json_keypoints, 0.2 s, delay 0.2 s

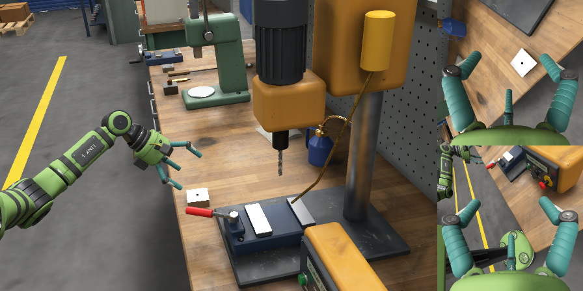R 454 -72 256, 18 87 -46, 98 -20 0, 102. L 445 627 113, 70 -8 -71, -43 -84 -33, 102. Camera 371 -347 724, 15 86 -48, 98 -20 -6
{"right": {"points": [433.0, -176.4, 311.8, 394.3, -60.1, 256.2, 513.8, -84.0, 256.6]}, "left": {"points": [361.0, 635.9, 197.6, 419.5, 575.4, 92.5, 471.4, 678.1, 133.1]}}

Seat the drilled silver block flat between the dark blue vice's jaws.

{"right": {"points": [432.9, -176.7, 311.8, 394.1, -60.4, 256.2, 513.7, -84.3, 256.6]}, "left": {"points": [363.5, 641.2, 191.8, 422.0, 583.6, 85.1, 473.9, 685.1, 128.5]}}
